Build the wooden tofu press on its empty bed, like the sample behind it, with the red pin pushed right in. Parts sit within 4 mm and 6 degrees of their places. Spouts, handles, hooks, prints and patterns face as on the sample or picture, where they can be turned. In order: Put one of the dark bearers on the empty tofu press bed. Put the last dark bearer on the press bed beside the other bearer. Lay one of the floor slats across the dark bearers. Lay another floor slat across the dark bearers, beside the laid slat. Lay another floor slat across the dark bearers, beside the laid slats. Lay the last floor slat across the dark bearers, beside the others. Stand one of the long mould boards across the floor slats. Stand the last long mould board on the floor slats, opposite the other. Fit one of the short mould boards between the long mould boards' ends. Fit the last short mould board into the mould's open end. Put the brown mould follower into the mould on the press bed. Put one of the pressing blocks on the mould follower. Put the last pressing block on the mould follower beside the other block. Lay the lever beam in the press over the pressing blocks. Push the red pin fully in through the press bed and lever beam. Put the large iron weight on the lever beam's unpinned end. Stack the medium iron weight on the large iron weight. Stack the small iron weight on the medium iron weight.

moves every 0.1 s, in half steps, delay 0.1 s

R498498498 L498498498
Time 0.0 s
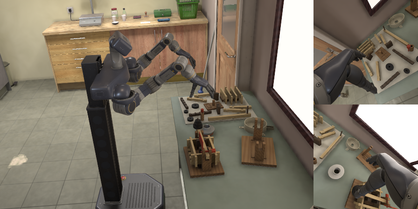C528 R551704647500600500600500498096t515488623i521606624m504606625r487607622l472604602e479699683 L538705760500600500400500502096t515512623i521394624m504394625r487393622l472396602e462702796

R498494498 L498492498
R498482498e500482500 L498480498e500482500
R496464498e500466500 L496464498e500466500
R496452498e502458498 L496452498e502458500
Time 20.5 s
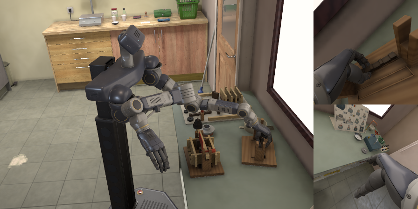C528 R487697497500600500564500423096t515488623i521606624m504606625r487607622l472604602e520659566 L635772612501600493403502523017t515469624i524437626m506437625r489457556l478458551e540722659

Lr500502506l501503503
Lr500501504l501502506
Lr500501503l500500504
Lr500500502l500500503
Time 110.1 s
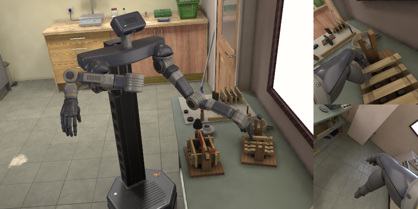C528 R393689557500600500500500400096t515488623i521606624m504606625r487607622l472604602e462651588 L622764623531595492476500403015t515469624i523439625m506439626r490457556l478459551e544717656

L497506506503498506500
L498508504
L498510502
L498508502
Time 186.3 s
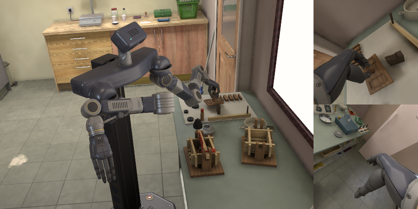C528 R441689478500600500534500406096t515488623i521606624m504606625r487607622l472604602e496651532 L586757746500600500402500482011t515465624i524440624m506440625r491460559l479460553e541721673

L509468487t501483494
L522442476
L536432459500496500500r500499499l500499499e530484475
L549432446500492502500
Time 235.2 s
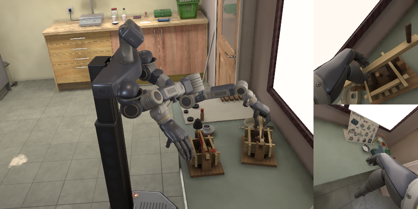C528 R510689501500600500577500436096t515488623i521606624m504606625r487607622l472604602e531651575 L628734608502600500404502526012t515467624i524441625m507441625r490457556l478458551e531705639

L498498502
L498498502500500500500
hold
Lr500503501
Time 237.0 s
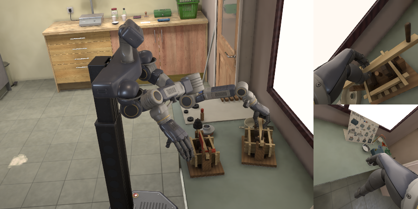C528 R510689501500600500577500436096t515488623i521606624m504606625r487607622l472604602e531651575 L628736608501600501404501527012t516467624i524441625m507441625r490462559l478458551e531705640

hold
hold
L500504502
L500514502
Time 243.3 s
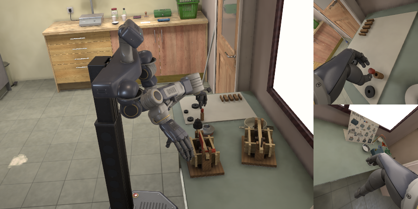C528 R510689501500600500577500436096t515488623i521606624m504606625r487607622l472604602e531651575 L560754705501600498448498415026t515474624i524433625m507433625r490460566l479461560e483744664

L498518502
L498522502
L498524500
L496524500
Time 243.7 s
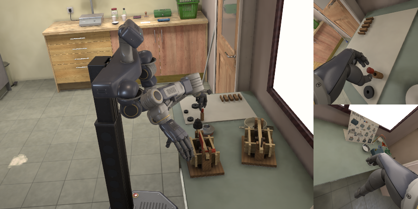C528 R510689501500600500577500436096t515488623i521606624m504606625r487607622l472604602e531651575 L560758705500600498448498415030t515476624i523430625m507431625r490460566l479461560e481744664

L498518500
hold
L498502500
hold
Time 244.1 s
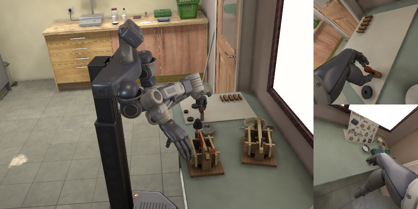C528 R510689501500600500577500436096t515488623i521606624m504606625r487607622l472604602e531651575 L560761705500600498448498415031t515476624i523430625m507431625r490460566l479461560e478744665

hold
Lt500495500i500503500m500504500
Lt500494500i500504500
Lm500504500
Lt500495500i500504500m500505500
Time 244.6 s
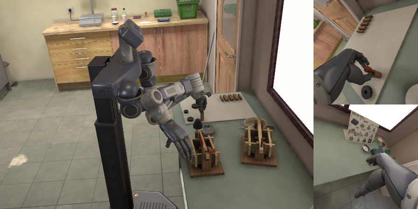C528 R510689501500600500577500436096t515488623i521606624m504606625r487607622l472604602e531651575 L560761705500600498448498415023t515471624i523433625m507434625r490460566l479461560e478744665

Lt500496500i500504500
Lt500496500m500505500
Lt499500500m500505500
Lt500499499i501500500m499500500
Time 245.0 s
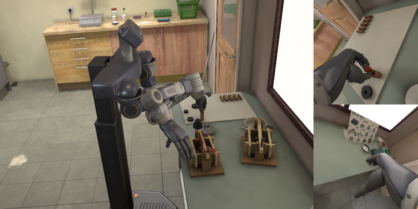C528 R510689501500600500577500436096t515488623i521606624m504606625r487607622l472604602e531651575 L560761705500600498448498415016t515468625i523436625m507438625r490460566l479461560e478744665

Lt500492498i500502500m500502499r500500499l500500499
Lt501486496i499505499m500503498r500500497l500500497
L498498500t501488497m500504498l501500497
L498490500i499507498m500506498r500500497
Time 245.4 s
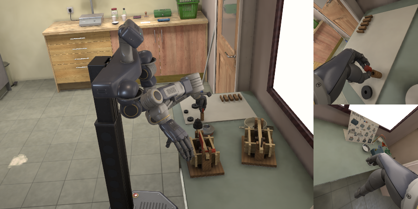C528 R510689501500600500577500436096t515488623i521606624m504606625r487607622l472604602e531651575 L560761705500600498448498415014t515466624i524436626m506439625r490460564l479461558e478744665

L500478500r500500497l501499497
L500462500r500500497
L498446500t501489497r500500497
L498428500r500500497l500500498
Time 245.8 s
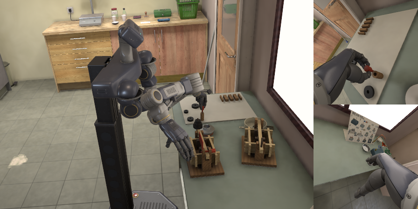C528 R510689501500600500577500436096t515488623i521606624m504606625r487607622l472604602e531651575 L560755705500600498448498415013t515466624i524437625m507439625r491460561l480460555e481744664

L498422500t501488496i499507498m499506497l500500498e564484478
L498448502r500499498l500500498
Lt501487496l500499498
Li499508498r499499499
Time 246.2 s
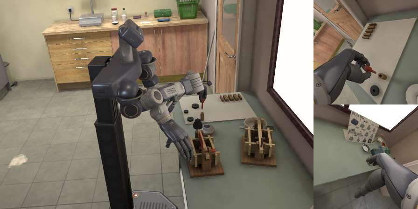C528 R510689501500600500577500436096t515488623i521606624m504606625r487607622l472604602e531651575 L560742705500600498448498415013t515466624i524437625m506440625r491460558l479460552e492741660

Lt501486496r499499499
Ll500499499
Li498508497r500499499
Lt501486495i498509497m500506498r500499499
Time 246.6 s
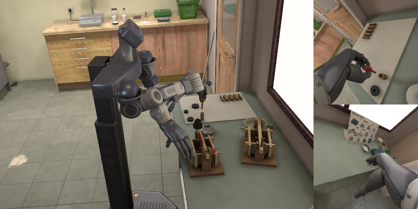C528 R510689501500600500577500436096t515488623i521606624m504606625r487607622l472604602e531651575 L560742705500600498448498415012t516466624i525437626m506440625r490459557l479459551e492741660

L498500500r500498499
hold
hold
hold
Rt517509502i501507497m500503500r500501500
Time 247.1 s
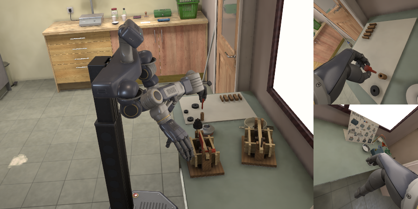C528 R510689501500600500577500436096t515488623i521606624m504606625r487607622l472604602e531651575 L560742705500600498448498415012t516466624i524437625m506440625r490457556l478458551e492741660

Rt548539497i502520490m500516497r499508497l499502499
Rt559569479i504529482m500529491r498521491l496506496
Rt538588459i505531476m500538482r497526486l492512490
Rt500580455m500530481r496527481l491514487
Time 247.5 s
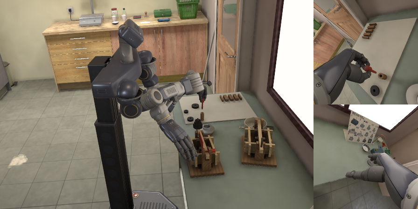C528 R510689501500600500577500436078t571536614i524629612m504629620r486621616l470608600e531651575 L560742705500600498448498415012t516466624i524437625m506440625r490457556l478458551e492741660

Rt482551468l492513486
Rt481524486r498510491l495509490
Rt489507498i500503496m501502497r499504495
Rt493503501 L500494500
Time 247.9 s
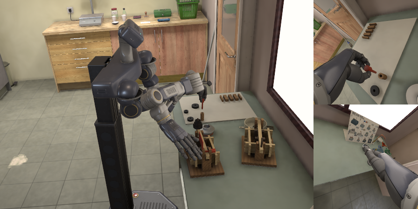C528 R510689501500600500577500436029t560602574i526640601m504652604r483644599l461620589e531651575 L560742705500600498448498415012t516466624i524437625m506440625r490457556l478458551e492741660

Rt496502500 L502462500
Rm500501499 L504426498
Rt498501500 L512406497
Rt499500500 L518402498502504502500
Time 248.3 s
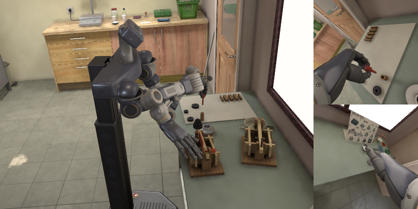C528 R510689501500600500577500436028t556604575i526640601m505653602r482644597l461621588e531651575 L561732705500600498448498415012t516466624i524437625m506440625r490457556l478458551e500739659

L522410498504514504500e592440480
Rt501500499 L524420496506524505500e579436469
L525428494505532507500e567434468
L524434496505534507500e559430471
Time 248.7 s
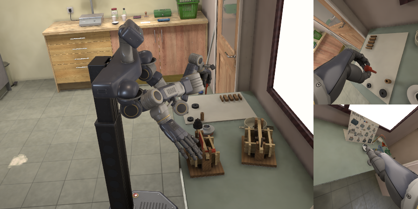C528 R510689501500600500577500436028t555604574i526640601m505654602r482644597l461621588e531651575 L567712704497600502437499422012t516466624i524437625m506440625r490457556l478458551e520726654

L529438495505536507500e553428471
L531438495505536507500e551422472
L531438495503536506500e545418474
L531442489501536506500e537416473
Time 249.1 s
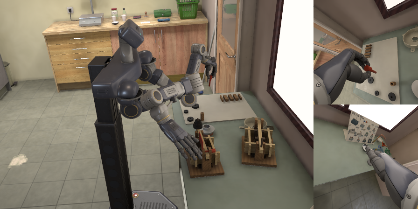C528 R510689501500600500577500436028t556604574i526640601m505654602r482644597l461621588e531651575 L574698703492599507419498442012t516466624i524437625m506440625r490457556l478458551e532709648

L528454476501536506500e521422464
L521470466501536506500e508436459
L506502458499536506500e491462449
L492534459500534504500t500487496i498510497e477486446
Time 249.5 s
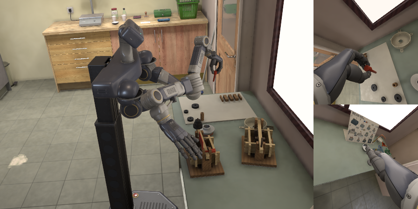C528 R510689501500600500577500436028t556604574i526640601m505654602r482644597l461621588e531651575 L579690697489599510406493467012t516466624i524437625m506440625r490457556l478458551e538692640

L483550464498534504500e473492447
L479554470496536504500e474486452
L476554472496536504500e477490462
L478554472496536502500e480504474
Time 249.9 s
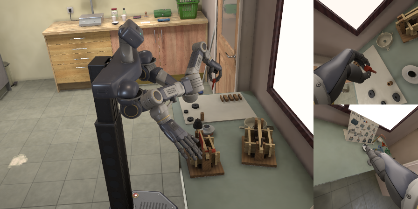C528 R510689501500600500577500436028t556604574i526640601m505654602r482644597l461621588e531651575 L576701689489599510401490494012t515466624i524437625m506440625r490457556l478458551e532689628

L480554472494536501500e484498478
L480552472492536501500e487496483
L482550472492534499500e489506489
L484552473494534499500e489506489
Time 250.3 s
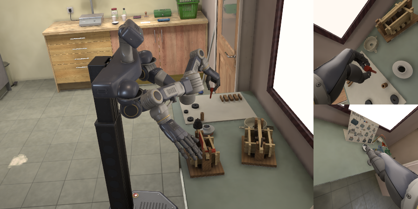C528 R510689501500600500577500436028t556604574i526640601m505654602r482644597l461621588e531651575 L572714683491599509403489522012t515466624i524437625m506440625r490457556l478458551e528688623

L486550473494536497500e493494489
L488550473492536497500e496500496
L495550471492536497500
L499548470492534497500
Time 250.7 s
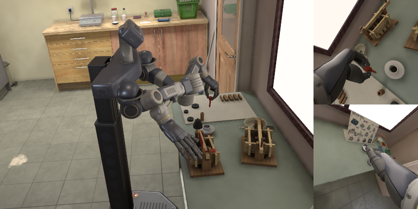C528 R510689501500600500577500436028t556604574i526640601m505654602r482644597l461621588e531651575 L569725676494600506412492548012t515466624i524437625m506440625r490457556l478458551e526689621

L501540464492534495500
L504530458492534495500
L508512455494524495500
L510496457496512498500e486490481
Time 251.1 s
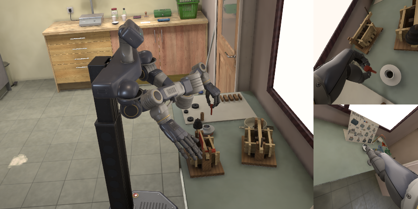C528 R510689501500600500577500436028t556604574i526640601m505654602r482644597l461621588e531651575 L570733668498600501427497569012t515466624i524437625m506440625r490457556l478458551e524694621

L504492472
hold
L498498502500500500500
hold
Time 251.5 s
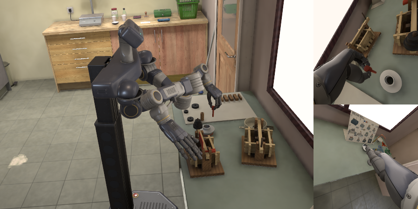C528 R510689501500600500577500436028t556604574i526640601m505654602r482644597l461621588e531651575 L572733662499600501430499571012t515466624i524437625m506440625r490457556l478458551e522693618

B500501501
B500506509
B500515524
B499526541
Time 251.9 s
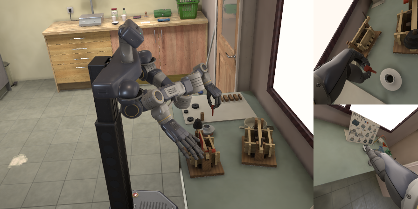C528 R512690502500600500578500437028t556604574i526640601m505654602r482644597l461621588e531651576 L571732666499600501428498570012t515466624i524437625m506440625r490457556l478458551e522693620

B498534554
B498539562
B498541565
B498539562
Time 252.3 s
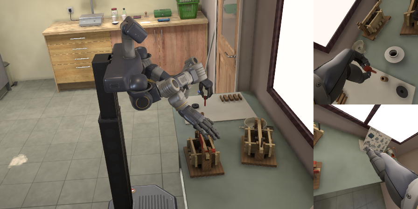C528 R533689533500600500588500452028t556604574i526640601m505654602r482644597l461621588e538651605 L562733704498600500417499556012t515466624i524437625m506440625r490457556l478458551e523693647

B498533553
Lt502486496 B499524540
B499514525
L501498492
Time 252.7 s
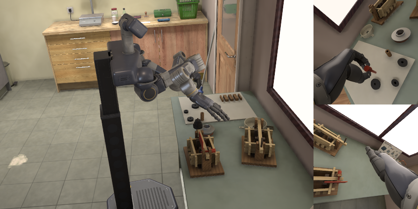C528 R545689561500600499594499465028t556604574i526640601m505654602r482644597l461621588e540651634 L549733734499600499410499544012t515466624i524437625m506440625r490457556l478458551e518693673

Li498510496
L501498494502500500500
hold
hold
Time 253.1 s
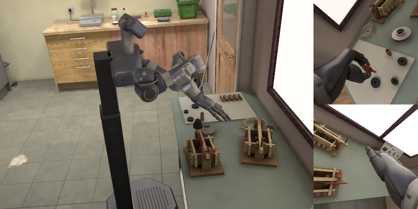C528 R546690560500600500594500466028t556604574i526640601m505654602r482644597l461621588e540651637 L549732733498600500410498543012t515466625i524438625m506441625r490457556l478458551e517693675

hold
hold
hold
hold
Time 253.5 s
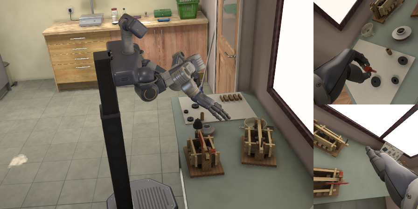C528 R546689561500600500594500466028t556604574i526640601m505654602r482644597l461621588e540651637 L549733734499600500410499543012t515466625i524438625m506441625r490457556l478458551e517693676

L516476483508508497500
L533454469515516493500
L542440462521520492500
L544436462525522490500e485484465
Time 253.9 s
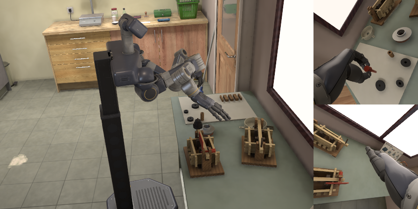C528 R546689561500600500594500466028t556604574i526640601m505654602r482644597l461621588e540651637 L554726730502600508413498550012t515467625i524438625m506441625r490457556l478458551e516692672

L542436462527522488500
L539440463529522489500
L540444461529520489500
L540450457529520489500
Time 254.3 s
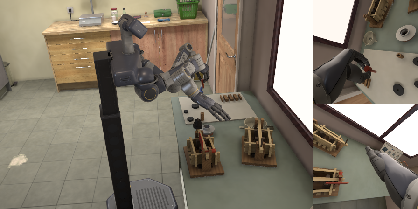C528 R546689560500600500594500466028t556604574i526640601m505654602r482644597l461621588e540651637 L564712722513595528423492563012t515467625i524438625m506441625r490457556l478458551e512690665

L538458453531520489500e474506472
L537466449531518491500
L533472443531518491500
L531480441531518491500
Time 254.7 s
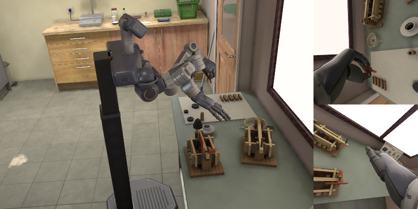C528 R546689560500600500594500466028t556604574i526640601m505654602r482644597l461621588e540651637 L574703711526585547431482571012t515467625i524438625m506441625r490457556l478458551e506692659

L529488440531518491500e466526479
L528494438531518491500
L524500438531518493500
L521504440531520493500
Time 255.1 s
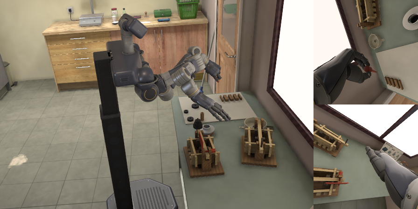C528 R546689560500600500594500466028t556604574i526640601m505654602r482644597l461621588e540651637 L581700697539569561440469574012t515466625i524438625m506441625r490457556l478458551e498698654

L519510441531520493500
L517516443529520495500e470532497
L513520445529520495500e472530500
L511524445529522495500e471534505
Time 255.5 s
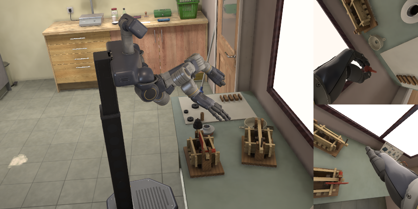C528 R546689560500600500594500466028t556604574i526640601m505654602r482644597l461621588e540651637 L586702684551552568449454573012t515466625i524438625m506441625r490457556l478458551e491706653

L509528449529524495500e473536510
L508532453529524495500e475536512
L506536454526524496500
L502538458526526496500
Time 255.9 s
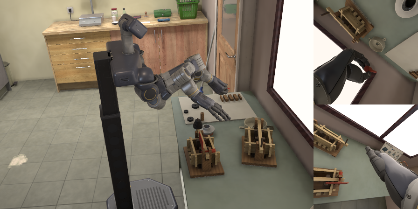C528 R546689560500600500594500466028t556604574i526640601m505654602r482644597l461621588e540651637 L589709672565534568460440569012t515466625i524438625m506441625r490457556l478458551e485714655

L500540460524528496500
L499540464524528496500
L497542466522528496500
L497544468520530496500
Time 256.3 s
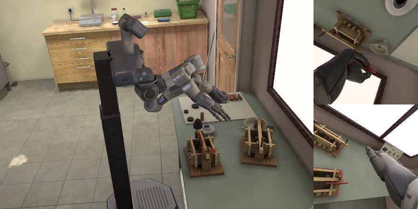C528 R546689560500600500594500466028t556604574i526640601m505654602r482644597l461621588e540651637 L590717663579520558472428563012t515466625i524438625m506441625r490457556l478458551e480722660

L497544472518532496500
L494546473518532498500e478528526
L494544473516534497500e480524526
L496544474514534497500
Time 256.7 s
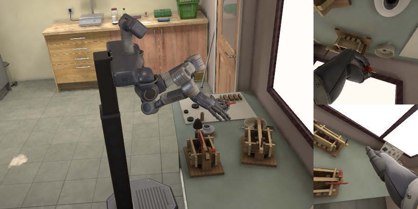C528 R546689560500600500594500466028t556604574i526640601m505654602r482644597l461621588e540651637 L590727655592510539485419557012t515466625i524438625m506441625r490457556l478458551e474729666

L498544476512534497500
L500542474510536497500
L504542474508536497500
L508540475506536499500
